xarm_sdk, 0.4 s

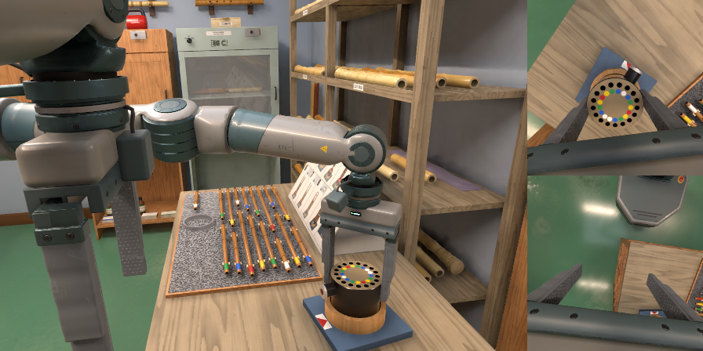R 469 -231 277, 0 0 -100, 0 100 0, 128. L 806 19 83, 0 0 -100, -77 64 0, 95. Base. Camera 567 -526 489, 13 94 -31, 99 -14 -3
right.set_servo_cartesian([468.9, -231.2, 277.3, 179.9, -0.2, 180.0])
right.set_gripper_position(850)
left.set_servo_cartesian([806.3, 19.3, 83.4, 179.9, 0.0, -130.0])
left.set_gripper_position(632)
base.move(0.0, 0.0, 0.0)

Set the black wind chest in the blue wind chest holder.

right.set_servo_cartesian([468.7, -231.7, 277.3, 179.9, -0.2, 180.0])
left.set_servo_cartesian([806.5, 19.4, 67.7, 179.9, 0.0, -130.1])
left.set_gripper_position(564)
base.move(0.0, -0.1, 0.0)
